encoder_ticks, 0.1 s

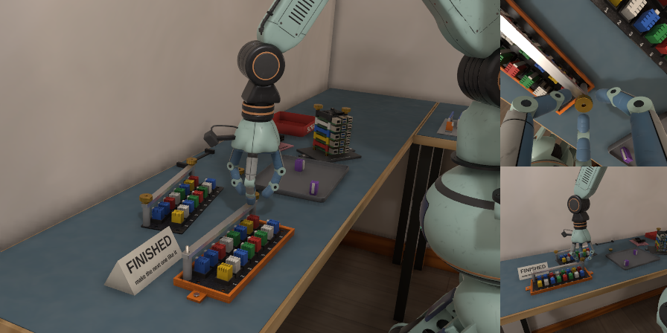R joints -34 29 113 -9 32 113, 360 254 76, 0 0 -100, 31 -95 0, 38, tips 0 -27 147, 23 14 146, -23 13 147. Torso joints 275. Base. Camera -42 1105 465, 41 -85 -34, -89 -45 5
1664,2374,3336,1951,2408,3333,38,0,-27,147,23,14,146,-23,13,147,275,0,0,2048

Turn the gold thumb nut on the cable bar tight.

1667,2375,3333,1954,2409,2993,38,0,-28,147,23,14,146,-23,13,147,275,0,0,2048
